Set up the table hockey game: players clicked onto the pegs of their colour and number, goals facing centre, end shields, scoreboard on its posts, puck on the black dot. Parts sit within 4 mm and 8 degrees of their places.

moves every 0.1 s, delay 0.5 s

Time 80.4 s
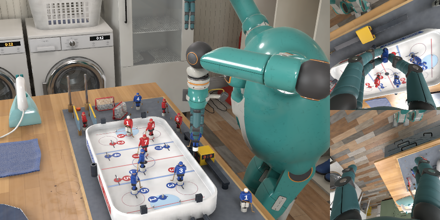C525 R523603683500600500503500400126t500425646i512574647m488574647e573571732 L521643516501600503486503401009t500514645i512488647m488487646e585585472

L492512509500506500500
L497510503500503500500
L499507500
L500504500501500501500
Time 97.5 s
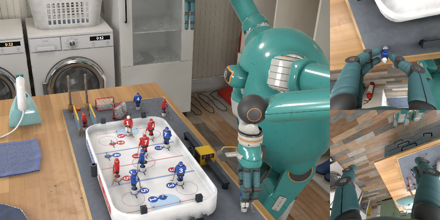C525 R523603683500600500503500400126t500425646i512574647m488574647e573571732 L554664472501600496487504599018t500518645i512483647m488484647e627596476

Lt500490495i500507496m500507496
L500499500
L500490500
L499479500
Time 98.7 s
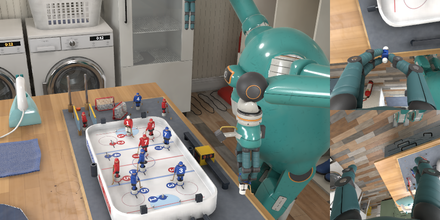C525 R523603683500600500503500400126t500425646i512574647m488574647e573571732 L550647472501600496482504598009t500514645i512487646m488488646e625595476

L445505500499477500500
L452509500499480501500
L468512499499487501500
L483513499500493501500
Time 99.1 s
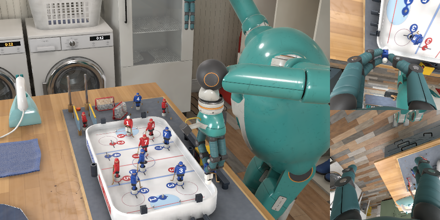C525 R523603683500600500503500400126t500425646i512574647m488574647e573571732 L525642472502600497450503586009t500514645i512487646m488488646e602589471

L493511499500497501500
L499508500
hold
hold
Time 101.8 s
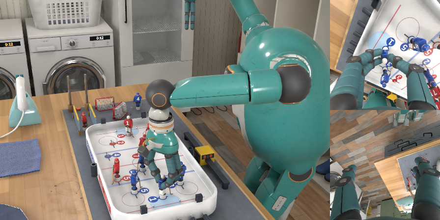C525 R523603683500600500503500400126t500425646i512574647m488574647e573571732 L500654471502600498422503563009t500513644i512487646m488487646e572588473

L500499500
L500497500
hold
hold
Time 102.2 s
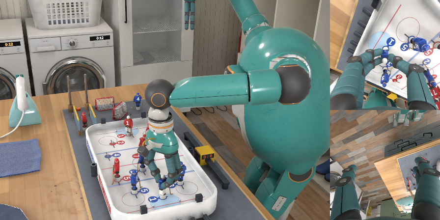C525 R523603683500600500503500400126t500425646i512574647m488574647e573571732 L500654471503600498422504563009t500514645i512487647m488488647e572588473

hold
Lt500495498i500504498m500504498
L500499501t500499500i500501500m500501500
Lt500502500i500498500m500498500
L500497500t500503500i500497500m500497500
L500490500t500504500i500496500m500496500
L500482501t500499500i500501500m500501500
L500476504t500507500i500493500m500492500
L500474510500501499500t500506500
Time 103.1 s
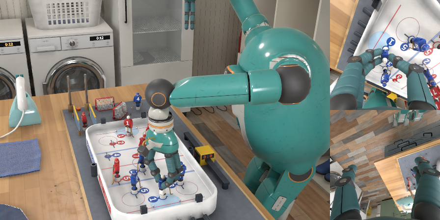C525 R523603683500600500503500400126t500425646i512574647m488574647e573571732 L500653471503600498422504563011t500515645i512486647m488487647e572588473

L499479527500504500500
L498488544500506500500m500496499
L497495555500507500500
L497499560500508500500
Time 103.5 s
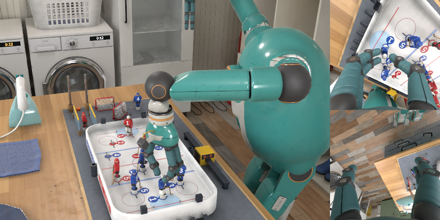C525 R523603683500600500503500400126t500425646i512574647m488574647e573571732 L500648471503600498422503563016t500517645i512484647m488485647e572588473

L497500561500508500500e480494510
L497500562500508500500e476492512
L497500562501507500500e473493514
L497500562501508499500e469494518
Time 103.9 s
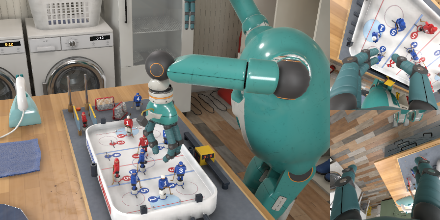C525 R523603683500600500503500400126t500425646i512574647m488574647e573571732 L499640485503600497426504567029t500524645i512478647m488477647e571586474

L497501561501508499500e468493521
L496500561501508500500e467494524
L497499562500508500500e465494529
L497500562500508500500
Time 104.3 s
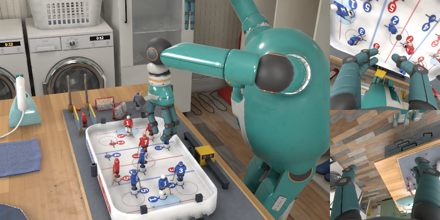C525 R523603683500600500503500400126t500425646i512574647m488574647e573571732 L498640512502600496435504576030t500524645i512477647m488477646e563584478

L497499562501508501500
L497501561501507500500
L497501555500507500500
L498503547500506500500e478497536
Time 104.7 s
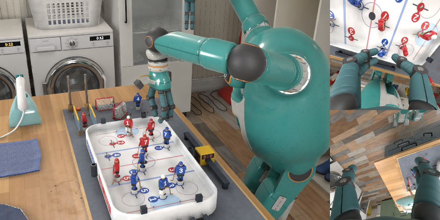C525 R523603683500600500503500400126t500425646i512574647m488574647e573571732 L496640539503600497445504583030t500524645i512477647m488477646e549581487

L498504534501504500500
L499505521501503500500
L500506510
L500506503
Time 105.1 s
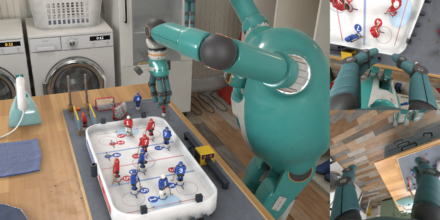C525 R523603683500600500503500400126t500425646i512574647m488574647e573571732 L494640566502600496455504589030t500524645i512477647m488477646e533579503

hold
hold
hold
B501498499
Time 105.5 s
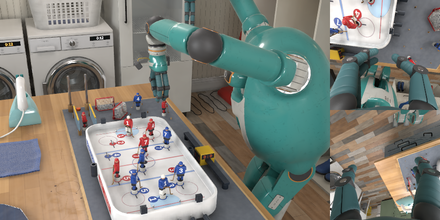C525 R523603683500600500503500400126t500425646i512574647m488574647e573571732 L494642580502600496460504592030t500524645i512477647m488477646e526579515

B504493495
B508486491
B513479486
B516473482
B518469480
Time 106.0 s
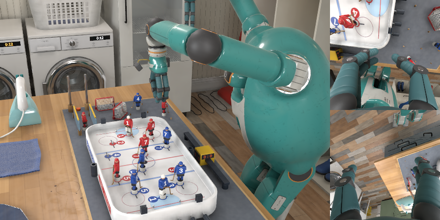C525 R523603683500600500503500400126t500425646i512574647m488574647e573571732 L494643580502600496460504592030t500524645i512477647m488477646e525580516

B520467478
B520467478
B518468479
B516472481
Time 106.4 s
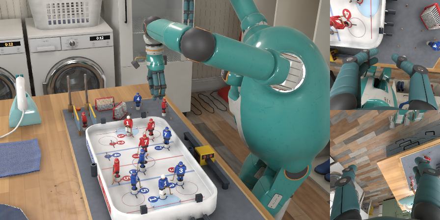C525 R522603690500600500500500400126t500425646i512574647m488574647e573571738 L490643588502600497463504593030t500524645i512477647m488477646e520580523

B514477484
B510483488
B506491494
L500500498
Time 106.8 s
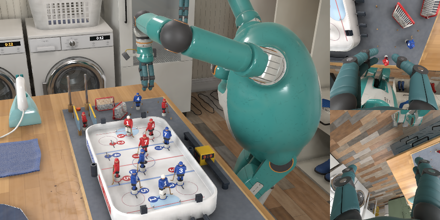C525 R519603709500600500494500400126t500425646i512574647m488574647e573571754 L480643610501600496469504595030t500524645i512477647m488477646e506580543

hold
hold
hold
hold
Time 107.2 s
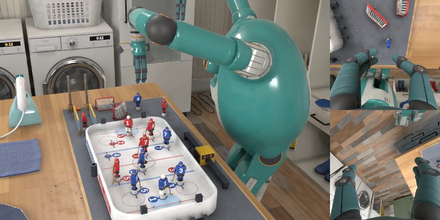C525 R517603724500600500489500401126t500425646i512574647m488574647e574571765 L474643626501600496473504596030t500524645i512477647m488477646e496579558

hold
hold
L499509500
L498518501
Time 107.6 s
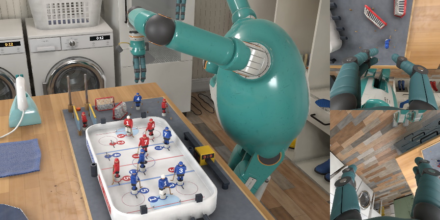C525 R517603724500600500488500401126t500425646i512574647m488574647e574571766 L473643626501600496474504596030t500524645i512477647m488477646e496580559

L498522501
L499519500
L500514499
L501509500
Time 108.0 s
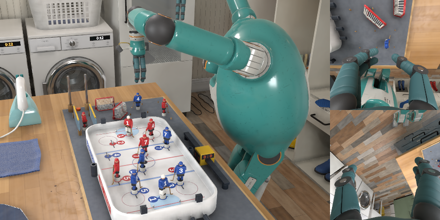C525 R517603725500600500488500401126t500425646i512574647m488574647e574571766 L473643627501600496474504596030t500524645i512477647m488477646e496580559

L500504500
hold
hold
L500500500
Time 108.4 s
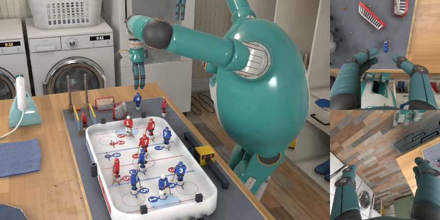C525 R517603725500600500488500401126t500425646i512574647m488574647e574571766 L472651627501600496474504596030t500524645i512477647m488477646e494584559

hold
hold
L499509500500499500500t500499500i500501499m500501500
L499517500500498500500t500498500i500502499m500503500
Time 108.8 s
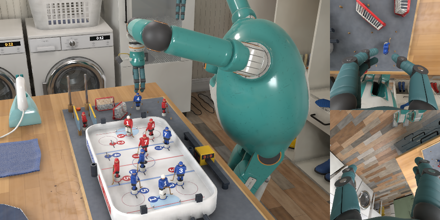C525 R517603725500600500488500401126t500425646i512574647m488574647e574571766 L473653627501600496474504596030t500524645i512477647m488477646e494585559

L499520500t500497499i500503499m500502500
L499517500t500498500i500503500m500502500
L500513500t500496500i500504500m500504500
L501508500i500504501
L500504500t500496500i500504500m500504500
Lt500496500i500505500m500504500
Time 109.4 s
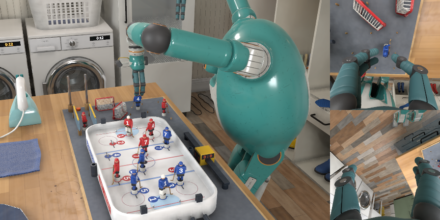C525 R517603725500600500488500401126t500425646i512574647m488574647e574571766 L472658627501600496472504596027t500523645i512479646m488478646e493587559

Lt500496500i500505500m500504500
Lt500496500i500505500m500504500
Lt500496500i500505500m500504500
Lt500501500i500501500m500505500
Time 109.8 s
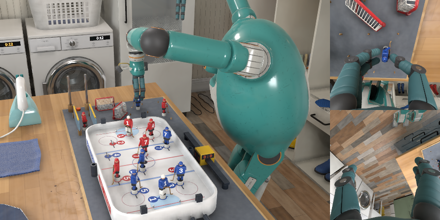C525 R517603725500600500488500401126t500425646i512574647m488574647e574571766 L472663627501600496472504596020t500519645i512482647m488482646e492590560

Lt500498499i500502499m500501499
Lt500494497i500505497m500504498
L500499500t500489496i500507497m500505498
L500491500
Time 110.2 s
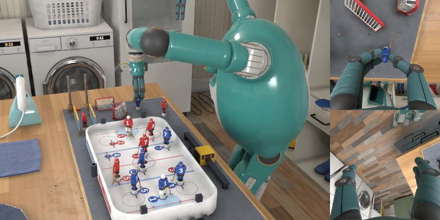C525 R517603725500600500488500401126t500425646i512574647m488574647e574571766 L472663627501600496472504596012t500515645i512487647m488485646e492590560

L500480500m500506498
L499466499t500492497e507480497
L498456495500498500500i500507497
L494457483500494500500
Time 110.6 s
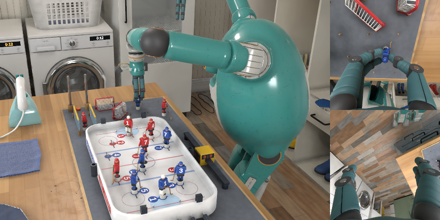C525 R517603725500600500488500401126t500425646i512574647m488574647e574571766 L472663627501600496472504596011t500515645i512488646m488487646e492590560

L490466472500491500500
L487480466500490500500
L487490466500489500500
L489497470500490500500
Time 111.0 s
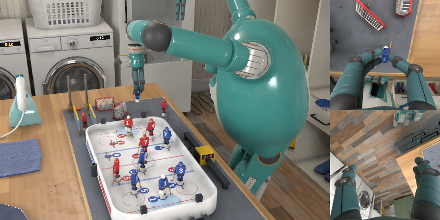C525 R517603725500600500488500401126t500425646i512574647m488574647e574571766 L472652626501600496472504596010t500514645i512488646m488486646e493585559

L490499472500491500500
L488501465500489500500
L486501455499486500500e515501476
L485500447499483500500e518502473
